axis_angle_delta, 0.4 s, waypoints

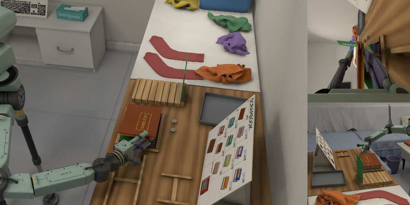R 738 146 78, 31 94 -14, 3 -16 -99, 33. Base. Camera 1116 -771 1191, -25 69 -68, 93 36 1

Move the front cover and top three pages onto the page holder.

position: -6.7 0.1 -0.1; rotation: 0.94 -0.19 0.30 0.6; gripper: 3.3
base: 0.0 0.0 0.0
